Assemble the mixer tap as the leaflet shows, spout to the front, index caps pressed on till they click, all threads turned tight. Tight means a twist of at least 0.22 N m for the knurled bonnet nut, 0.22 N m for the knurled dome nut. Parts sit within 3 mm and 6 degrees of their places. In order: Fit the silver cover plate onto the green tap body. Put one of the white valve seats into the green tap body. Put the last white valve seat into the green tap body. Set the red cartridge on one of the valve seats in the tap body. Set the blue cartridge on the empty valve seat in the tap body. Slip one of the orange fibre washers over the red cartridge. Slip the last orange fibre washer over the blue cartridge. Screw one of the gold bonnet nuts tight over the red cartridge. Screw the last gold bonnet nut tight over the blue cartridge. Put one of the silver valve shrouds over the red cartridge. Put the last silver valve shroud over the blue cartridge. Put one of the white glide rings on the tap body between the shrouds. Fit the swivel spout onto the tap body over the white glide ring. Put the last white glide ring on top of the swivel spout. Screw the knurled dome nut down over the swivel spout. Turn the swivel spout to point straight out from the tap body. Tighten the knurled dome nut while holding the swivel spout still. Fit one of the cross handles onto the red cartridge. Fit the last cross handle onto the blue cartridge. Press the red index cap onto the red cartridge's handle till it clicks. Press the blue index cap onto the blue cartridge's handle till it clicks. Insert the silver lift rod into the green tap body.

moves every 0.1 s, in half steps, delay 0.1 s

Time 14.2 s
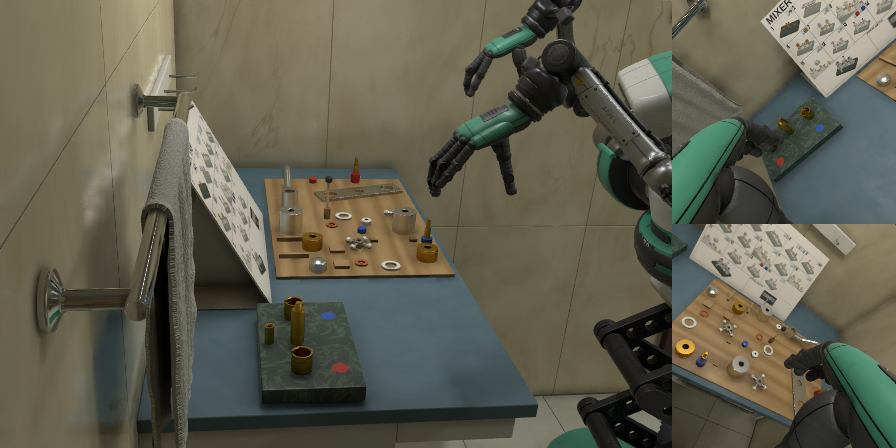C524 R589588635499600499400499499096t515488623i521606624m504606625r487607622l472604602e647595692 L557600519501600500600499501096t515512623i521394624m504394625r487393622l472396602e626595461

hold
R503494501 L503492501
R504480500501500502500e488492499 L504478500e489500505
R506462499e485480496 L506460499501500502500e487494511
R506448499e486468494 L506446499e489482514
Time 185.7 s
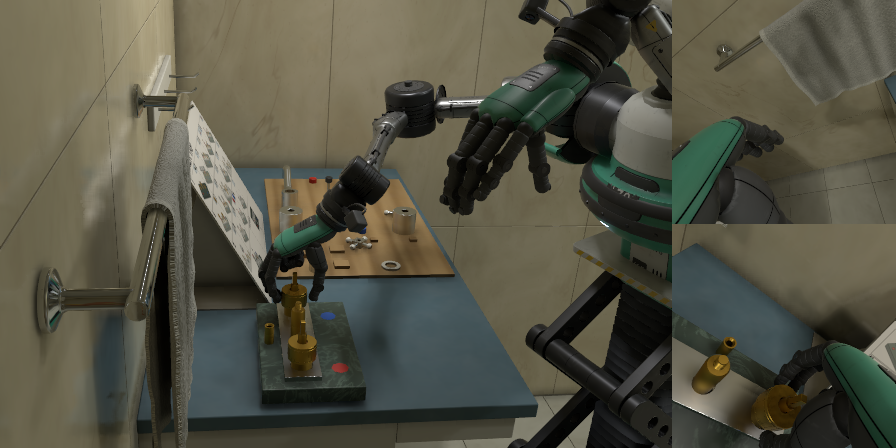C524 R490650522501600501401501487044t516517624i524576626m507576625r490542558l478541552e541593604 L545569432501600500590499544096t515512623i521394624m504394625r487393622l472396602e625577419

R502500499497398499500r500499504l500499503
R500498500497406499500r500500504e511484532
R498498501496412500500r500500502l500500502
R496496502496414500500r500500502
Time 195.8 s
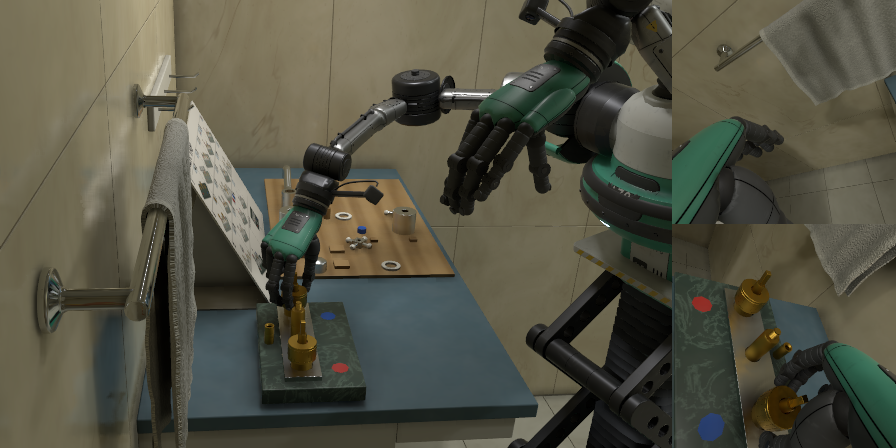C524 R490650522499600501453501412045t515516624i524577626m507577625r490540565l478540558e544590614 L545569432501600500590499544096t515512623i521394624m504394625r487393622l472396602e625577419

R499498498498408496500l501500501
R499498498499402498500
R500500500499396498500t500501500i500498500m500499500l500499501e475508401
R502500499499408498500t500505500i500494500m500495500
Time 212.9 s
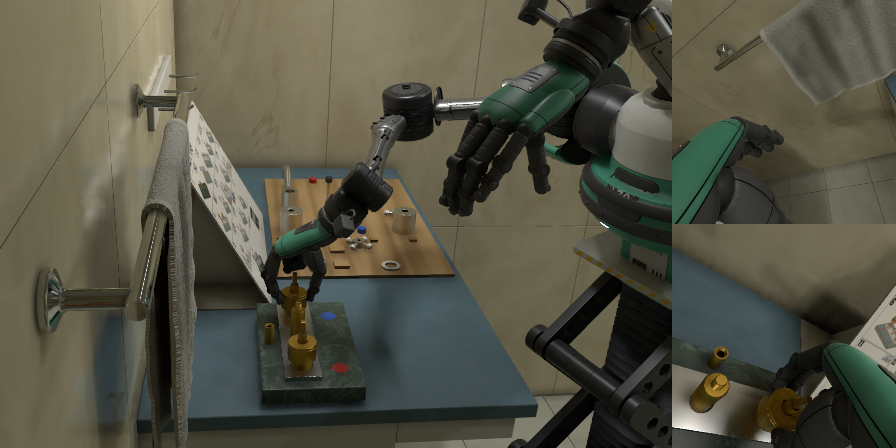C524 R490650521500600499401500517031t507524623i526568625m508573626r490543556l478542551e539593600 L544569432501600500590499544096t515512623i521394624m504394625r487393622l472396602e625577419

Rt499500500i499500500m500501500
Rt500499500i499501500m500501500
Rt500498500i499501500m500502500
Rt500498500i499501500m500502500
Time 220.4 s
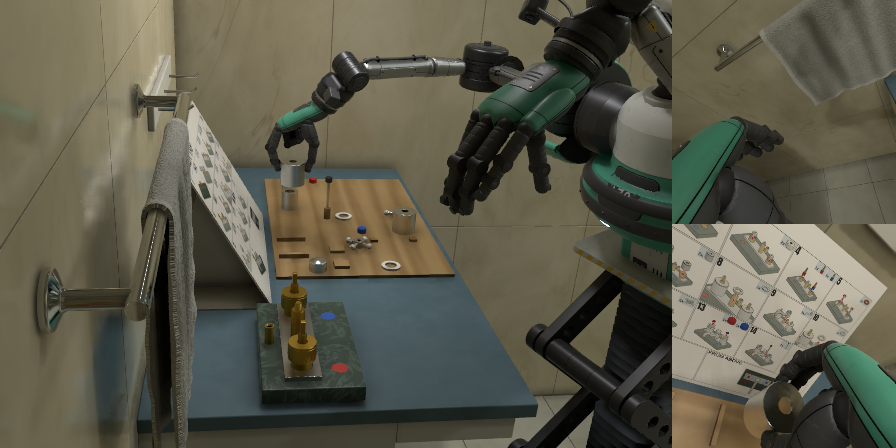C524 R484625610500600500401500517043t514518624i524576626m506576625r490543556l478542551e583580651 L545569432501600500590499544096t515512623i521394624m504394625r487393622l472396602e625577419

R507496386
R510500387
R510500387
R510500387
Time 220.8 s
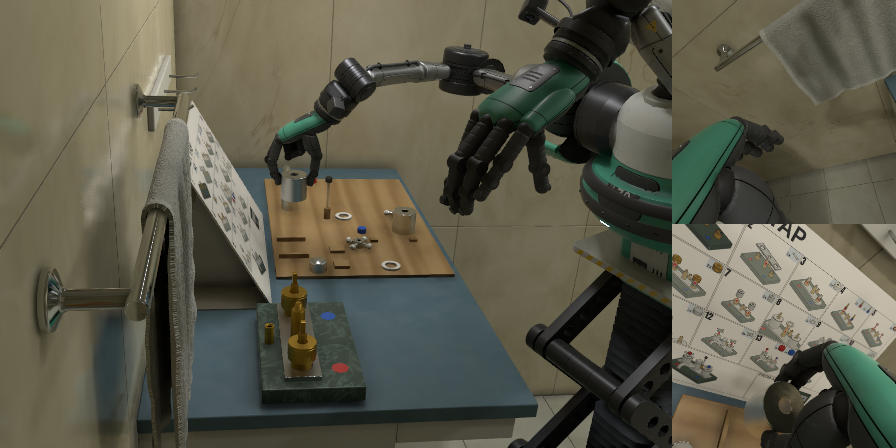C524 R486624586500600500401500517043t514518624i524576626m506576625r490543556l478542551e572581646 L545569432501600500590499544096t515512623i521394624m504394625r487393622l472396602e625577419

R509498385
R510500387500498500500
R510498387e437504433
R510498387e438498426
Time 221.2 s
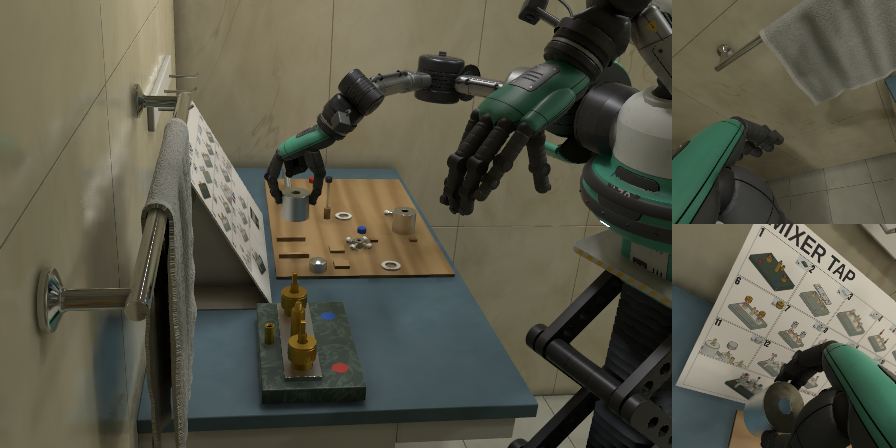C524 R488624562500600500401500516043t514518624i524576626m506576625r490543556l478542551e558584634 L545569432501600500590499544096t515512623i521394624m504394625r487393622l472396602e625577419

R508498387e440502418
R510500387e447506412
R509498385e454504409
R510498387e460500404
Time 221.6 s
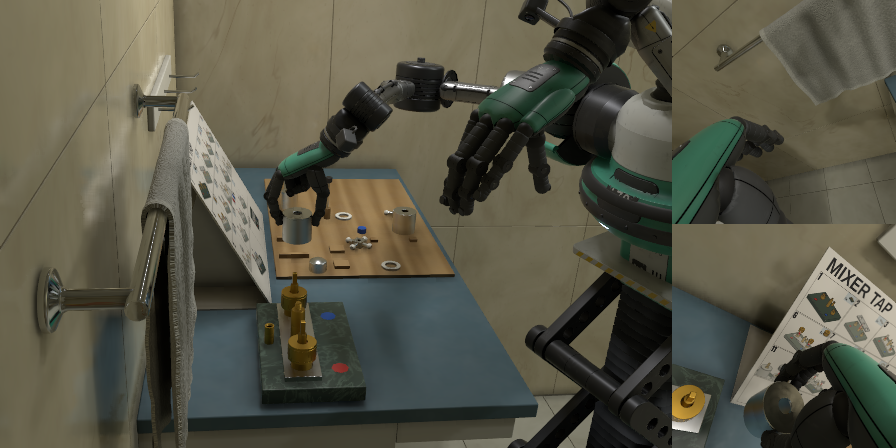C524 R490624538500600500401500516043t514518624i524576626m506576625r490543556l478542551e545584618 L544569432501600500590499544096t515512623i521394624m504394625r487393622l472396602e624577419

R510500387
R510498387
R510498387499500503500
R508498387
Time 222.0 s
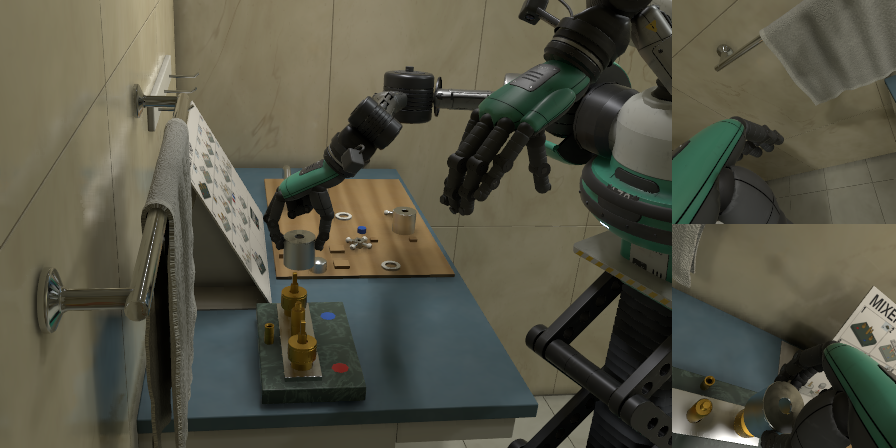C524 R492624515501600500401501516043t514518624i524576626m506576625r490543556l478542551e538585596 L545569432501600500590499544096t515512623i521394624m504394625r487393622l472396602e625577419

R508498387e499492387
R510498391e508488392
R508498401
R506510430
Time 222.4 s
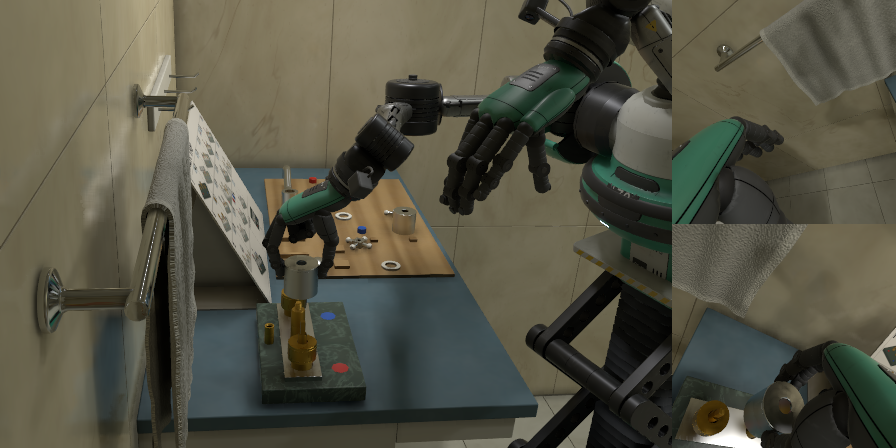C524 R494624491500600500401500516043t514518624i524576626m506576625r490543556l478542551e538584573 L545569432501600500590499544096t515512623i521394624m504394625r487393622l472396602e625577419

R502518463
R501516488
R499504498
hold
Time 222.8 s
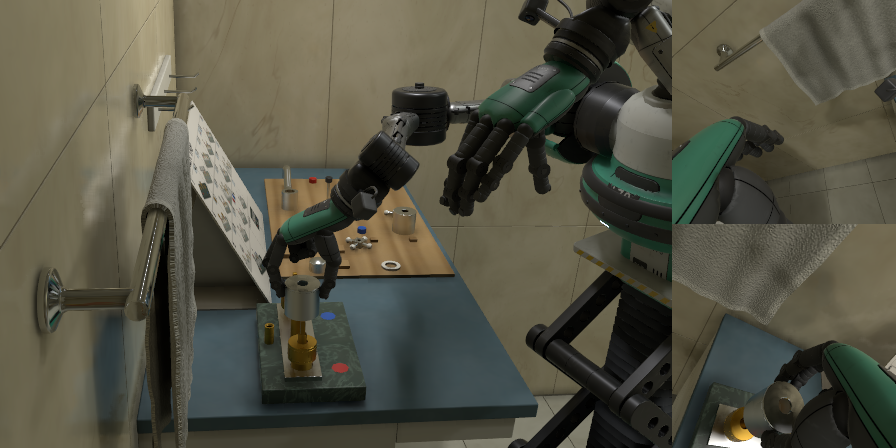C524 R494627484500600500401500516043t514518624i524576626m506576625r490543556l478542551e540585563 L544569432501600500590499544096t515512623i521394624m504394625r487393622l472396602e625577419

hold
hold
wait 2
R501498502
hold
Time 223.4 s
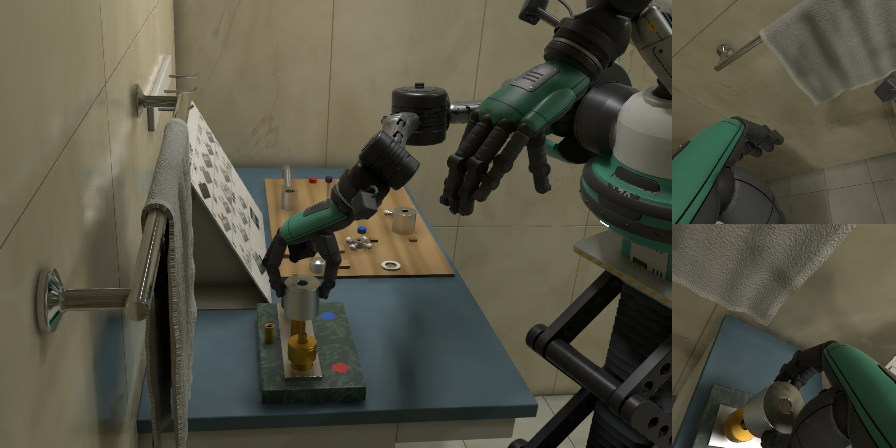C524 R494627484500600500401500516043t514518624i524576626m506576625r490543556l478542551e540585563 L545569432501600500590499544096t515512623i521394624m504394625r487393622l472396602e625577419

hold
R504508503
R507518501498500501500
R505522502
R503520501
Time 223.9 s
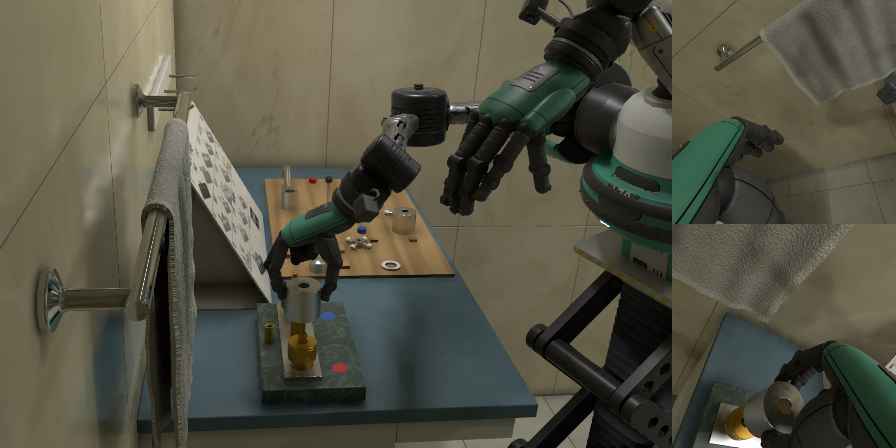C524 R495629484500600499401500516043t514518624i524576626m506576625r490543556l478542551e540586564 L545569432501600500590499544096t515512623i521394624m504394625r487393622l472396602e625577419

R500520500
R500522500
R501526502
R501530502
